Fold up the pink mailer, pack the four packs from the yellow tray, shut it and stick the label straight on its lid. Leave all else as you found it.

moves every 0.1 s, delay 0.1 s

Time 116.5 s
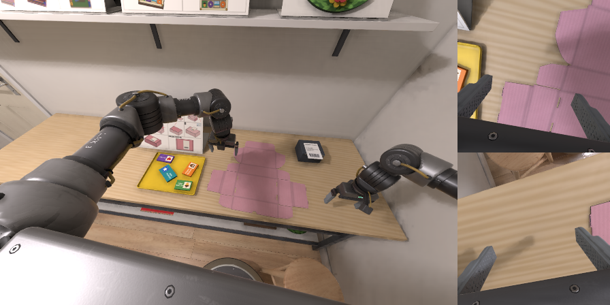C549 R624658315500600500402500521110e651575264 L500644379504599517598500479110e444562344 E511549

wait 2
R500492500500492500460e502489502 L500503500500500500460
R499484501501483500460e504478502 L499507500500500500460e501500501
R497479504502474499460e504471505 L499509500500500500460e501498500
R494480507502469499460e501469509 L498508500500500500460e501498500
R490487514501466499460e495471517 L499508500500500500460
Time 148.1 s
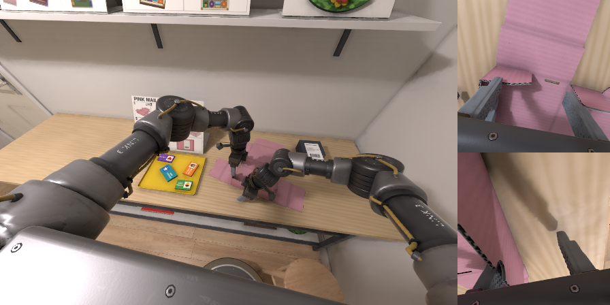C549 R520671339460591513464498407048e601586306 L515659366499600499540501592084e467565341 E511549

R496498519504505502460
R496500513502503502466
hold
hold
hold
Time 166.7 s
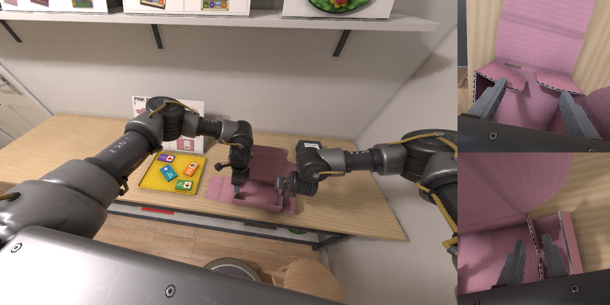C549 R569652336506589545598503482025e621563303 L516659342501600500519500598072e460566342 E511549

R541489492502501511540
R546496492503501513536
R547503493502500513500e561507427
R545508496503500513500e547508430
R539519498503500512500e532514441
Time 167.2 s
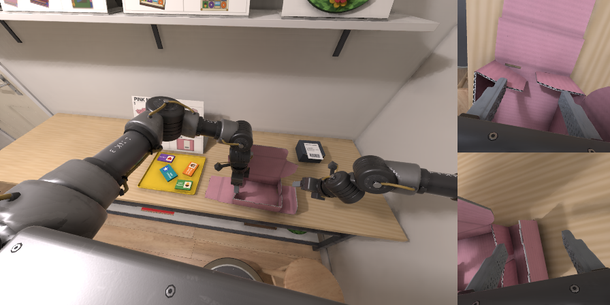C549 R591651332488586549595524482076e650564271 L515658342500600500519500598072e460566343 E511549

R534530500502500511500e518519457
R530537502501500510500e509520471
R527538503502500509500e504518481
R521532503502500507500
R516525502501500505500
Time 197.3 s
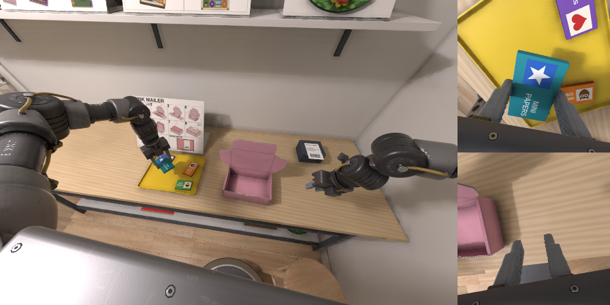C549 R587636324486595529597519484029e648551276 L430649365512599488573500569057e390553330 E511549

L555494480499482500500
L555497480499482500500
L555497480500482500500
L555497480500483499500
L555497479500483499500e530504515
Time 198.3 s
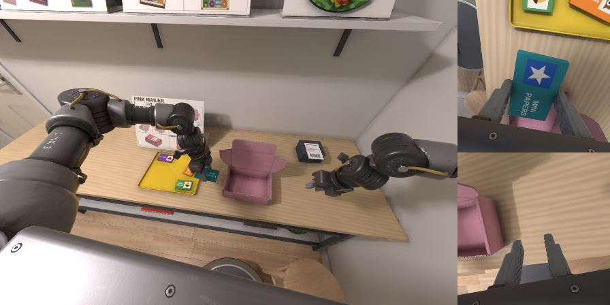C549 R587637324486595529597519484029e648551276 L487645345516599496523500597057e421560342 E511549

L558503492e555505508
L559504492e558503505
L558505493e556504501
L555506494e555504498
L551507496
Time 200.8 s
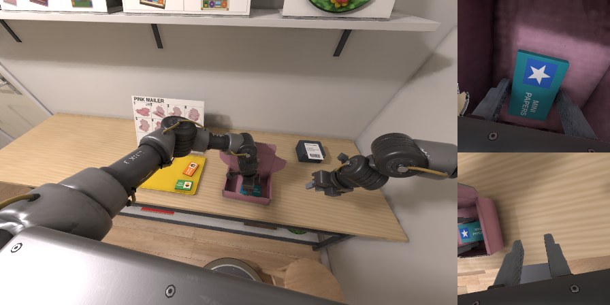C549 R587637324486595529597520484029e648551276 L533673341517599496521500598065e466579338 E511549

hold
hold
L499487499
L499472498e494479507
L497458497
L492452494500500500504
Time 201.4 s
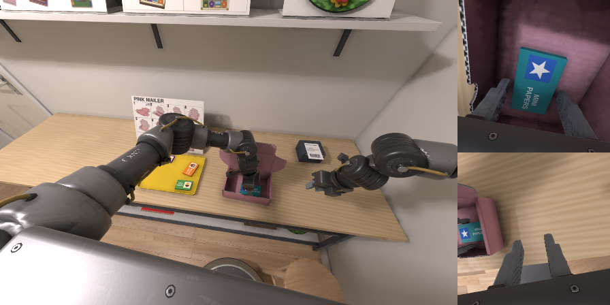C549 R587637324486595529597520484029e648551276 L532665341517599497521500598065e464572340 E511549

L480454495
L467464498
L455478502
L448488506
L445494507e448491502
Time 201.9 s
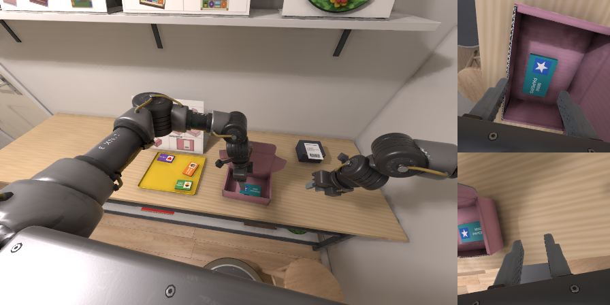C549 R587637324486594529597520484029e648551276 L517647340517599497521499598069e445562344 E511549

L445496508
L445497508
L448497509499499500500
L451499512500493500500
L458502515500487500500
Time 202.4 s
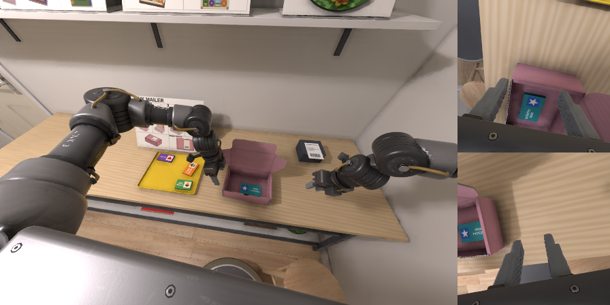C549 R587636324486594529597520484029e648551276 L490645345517598497520500598069e418559342 E511549

L465504518500478501500
L471505519500472501500e478501492
L474507520500468500500e480501492
L475508521500467500500e482505492
L475508522500467500500e485505493
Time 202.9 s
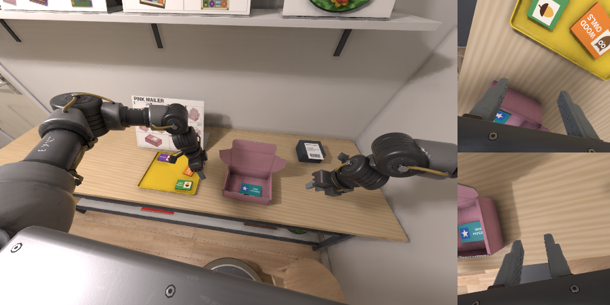C549 R587637324486595529597520484029e648551276 L473648355517599504475500597069e405561337 E511549

L476507523500468500500e488505494
L476507523500468500500
L476507522500468500500
L476507522500469500500
L477507521500470500500
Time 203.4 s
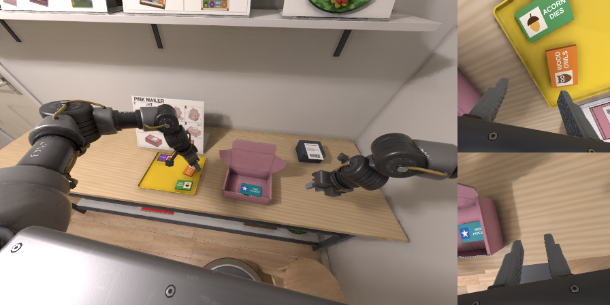C549 R587637324486595529597520484029e648551276 L461652366512599512426500568069e400564335 E511549

L481506517500475501500
L486504513501482501500
L493502507501490500500
hold
hold
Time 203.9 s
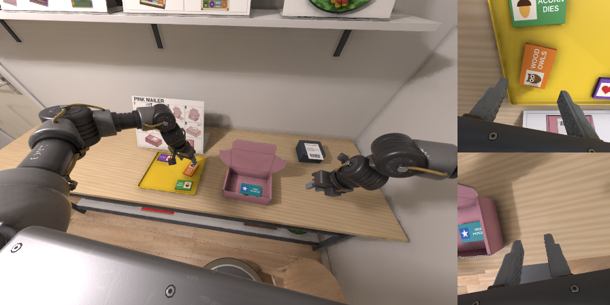C549 R587637324486595529597520484029e648551276 L454654373507598516408500540069e399566334 E511549

hold
L500510500500501500503
L500521501
L500531501e506515500
L500534501e507516500
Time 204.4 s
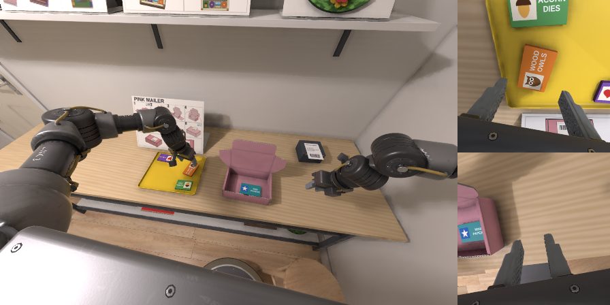C549 R587637324486595529597520484029e648551276 L454660374507599516408500540072e401570334 E511549

L500530500500499500500
L500522500
L500514500
L500509499
L501504500
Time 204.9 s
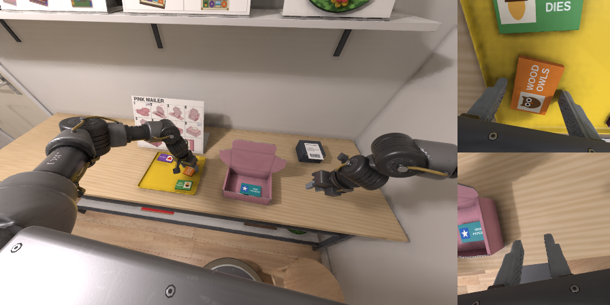C549 R587637324486595529597520484029e648551276 L454672374507599515408500539072e403576333 E511549

L500502500
hold
L500500499500500500460
L500500499500500500460
L500500500500500500460
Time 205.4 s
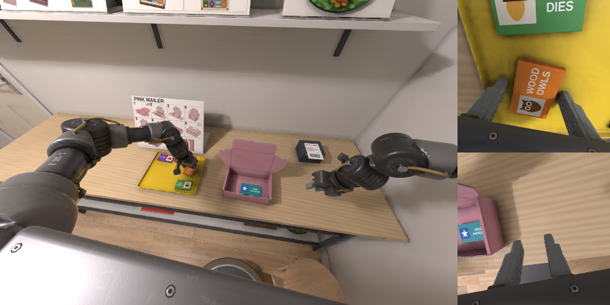C549 R587637324486595529597520484029e648551276 L454673374507599516408500540064e403576333 E511549

L500500500500500500460
L500498500500500500490
L500489500500500500490
L500478500500500500490
L500470500
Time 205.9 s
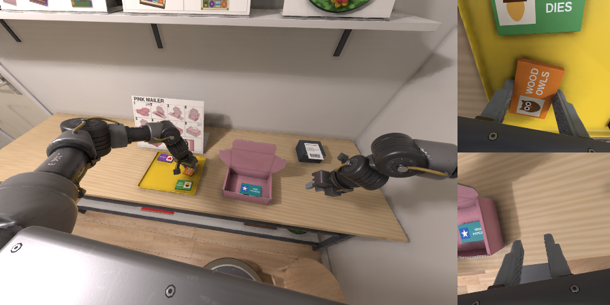C549 R587637324486595529597520484029e648551276 L454670373507599516408500539053e402574333 E511549

L500470500
L500480500
L500492500
hold
hold
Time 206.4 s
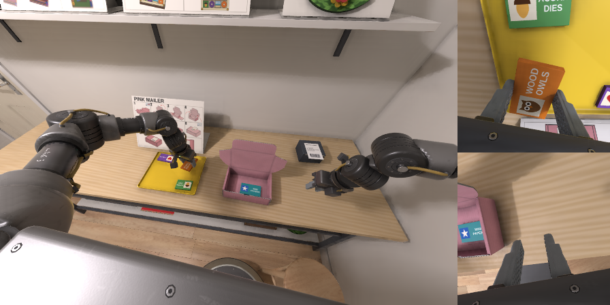C549 R587637324486595529597520484029e648551276 L454660374507599516408500539053e401569334 E511549

hold
L501482499
L504466497500502500500e496478502
L510466491500510500500
L515478484500519500500
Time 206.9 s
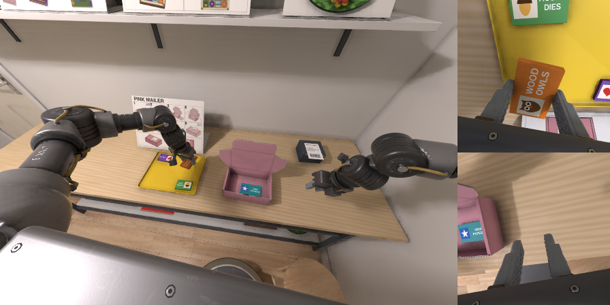C549 R587637324486595529597520484029e648551276 L455652373507598516409500542053e400563334 E511549

L519488481500527500500
L521492480500531500500
L523496478499533500500
L524497477500533500500
L526498477500533500500e512496506
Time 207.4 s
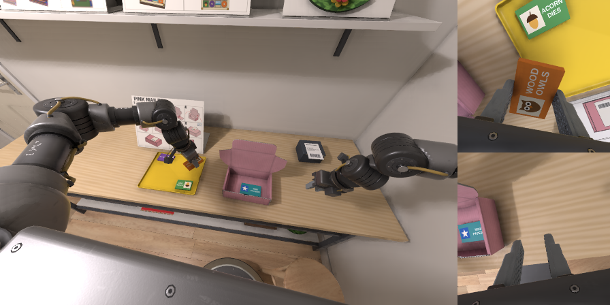C549 R587637324486595529597520484029e648551276 L465646363514599510441500581053e402561336 E511549

L526497477500533500500e515496507
L525497477500533500500e518495508
L525498477499533500500
L526498479499533500500
L529499481500531500500
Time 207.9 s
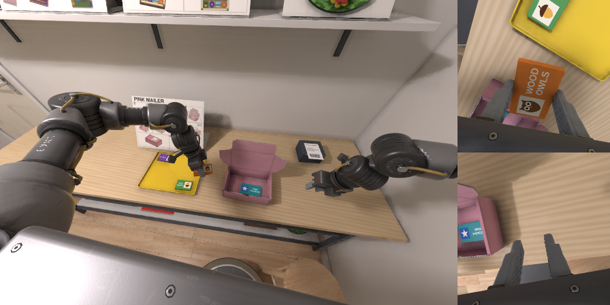C549 R587637324486595529597520484029e648551276 L478646351517599501496500600053e411559340 E511549

L538500484500520500500
L547502485500509500500
L553503488
L555503491e553503507
L555503493e554502504
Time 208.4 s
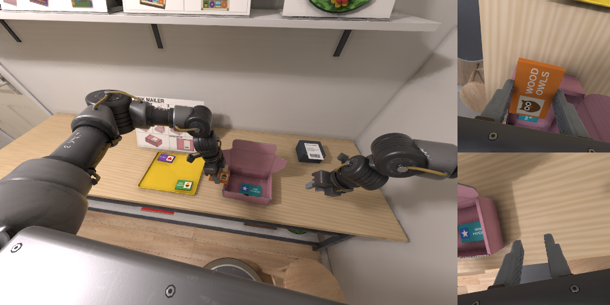C549 R587637324486595529597519484029e648551276 L500646343516599496521500598053e434561344 E511549

L555504494e555503501
L553506494
L549507496
L539508499
L527509502
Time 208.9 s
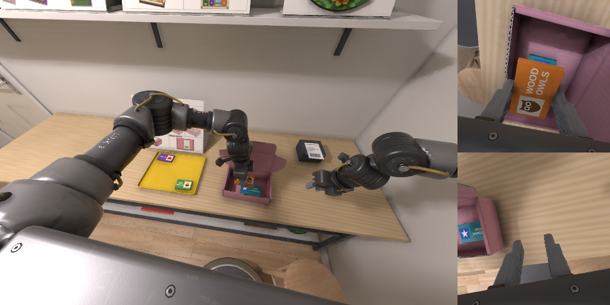C549 R587636324486595529597520484029e648551276 L527649340516599496521500598053e459563342 E511549

L513506502
hold
L500500500
hold
hold
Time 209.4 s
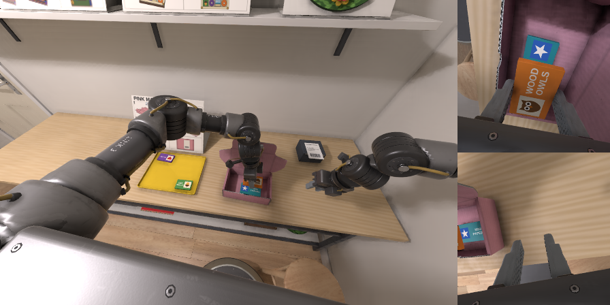C549 R587636324486595529597520484029e648551276 L532651341517599497521500598053e463564342 E511549

L500510500
L500521501
L500531502
L500533502
L500530501
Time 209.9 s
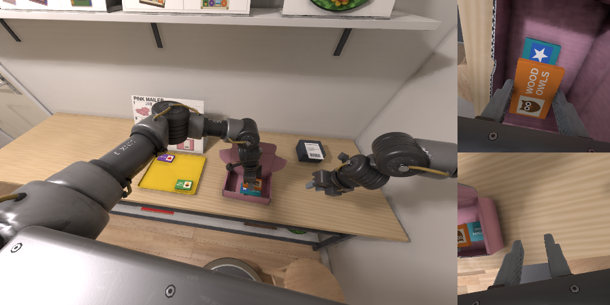C549 R587636324486595529597520484029e648551276 L533660341516599496521500598053e464572340 E511549

L500522500
L500514500
L500509500500500500514
L500504500500500500511
hold
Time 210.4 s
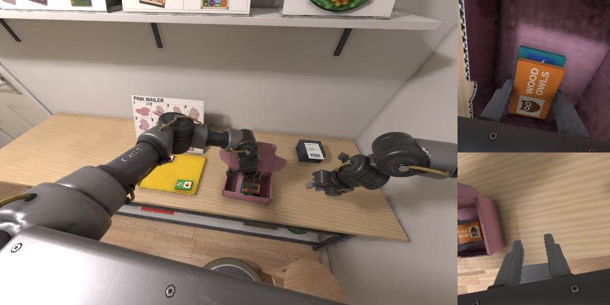C549 R587636324486595529597520484029e648551276 L533669342516599496521500598065e465577338 E511549

hold
hold
hold
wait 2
L500487499e498487503
L499472498e495478506
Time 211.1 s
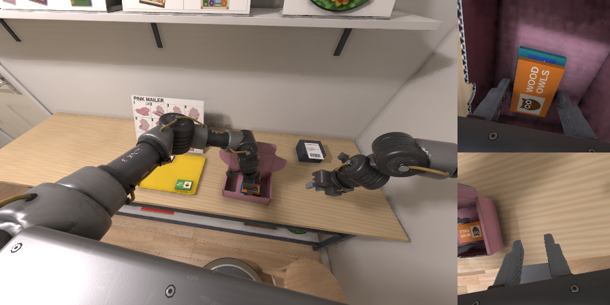C549 R587636324486595529597520484029e648551276 L533668341517599497521500598064e465575339 E511549

L495457495
L488453493500500500528
L472459496
L457473500
L447485504
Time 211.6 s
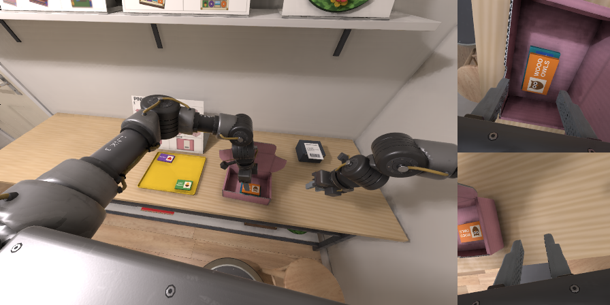C549 R587637324486594529597520484029e647551276 L522648340517599497521499598081e452563344 E511549

L444493507
L443496508e444494499
L443496508e445492496
L444496507e447492493
L445498507500503501500
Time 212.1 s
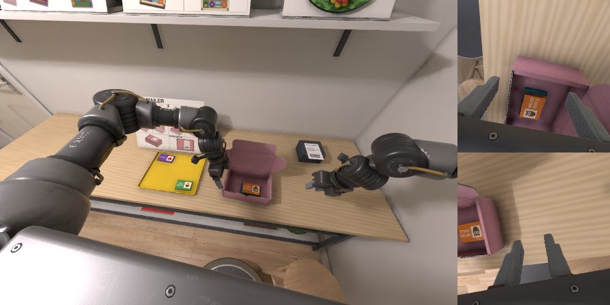C549 R587637324486595529597520484029e648551276 L494646344517599497521499598092e424560343 E511549

L453501506504513501500
L461503505508524502500
L469505503511530504500
L472506502511531505500
L474507501510531505500
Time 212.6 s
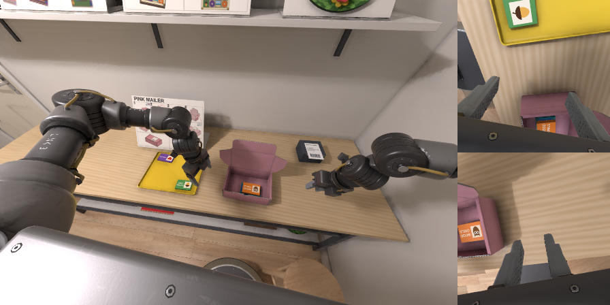C549 R587637324486595529597520484029e648551276 L474647346513599505557489581092e408558339 E511549

L473507502510531505500e483496493
L473507502510532506500
L473507502509531507500
L474507501509531508500
L474506502509531508500
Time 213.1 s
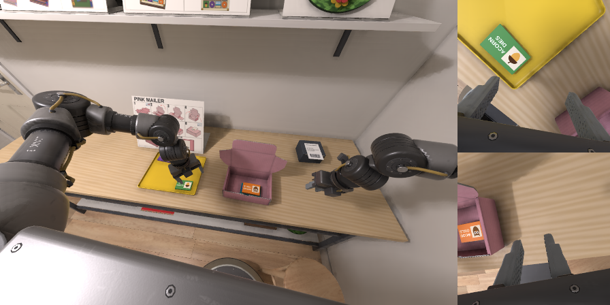C549 R587637324486595529597520484029e648551276 L460651347508598516592487536092e399558335 E511549

L474506502508530509500
L475506502507529509500
L479506501506524508500
L485504501505517506500
L492502501503509503500
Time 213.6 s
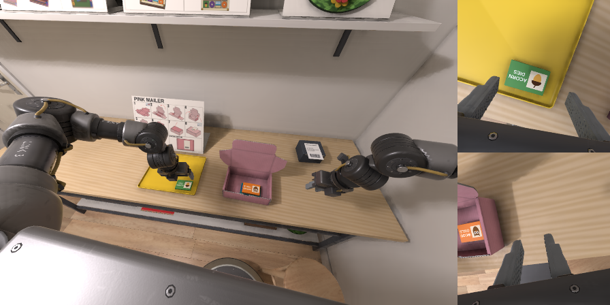C549 R587637324486595529597520484029e648551276 L449654348503597525600499491092e392559331 E511549

hold
L500500500500501500500
hold
hold
hold
L499510500
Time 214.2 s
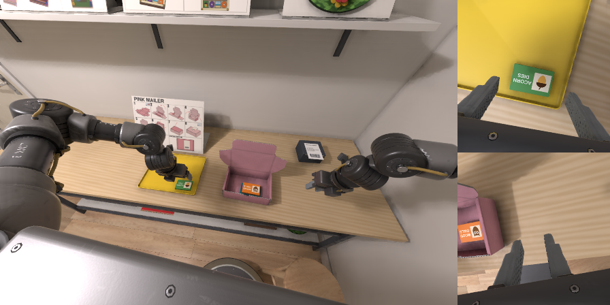C549 R587637324486595529597520484029e648551276 L448654348503597526599500487092e391560330 E511549

L499521501e503511500
L499531501
L500534502
L500531500
L500523500
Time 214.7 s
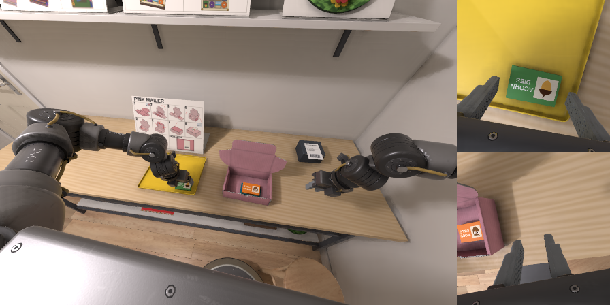C549 R587637324486595529597520484029e648551276 L448668349503597525599500487092e393568330 E511549

L500514500
L500509499
L500504499
hold
hold
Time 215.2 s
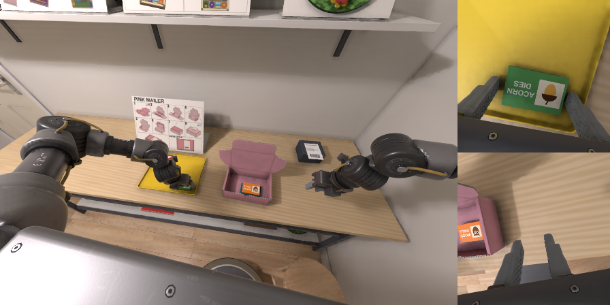C549 R587637324486595529597520484029e648552276 L448673349503597526599500487092e393572329 E511549

L500500500500500500460
L500500500500500500460
L500500500500500500460
hold
L500500500500500500460
L500500500500500500490
L500498500500500500490
L500489500500500500490
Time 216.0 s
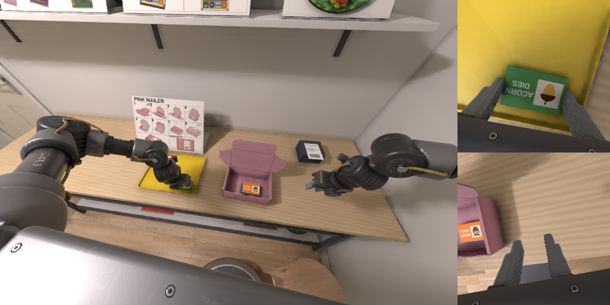C549 R587637324486595529597520484029e648552276 L448673349503597526599500487079e393572329 E511549

L500478500
L500470500
L500470500
L500480500
hold
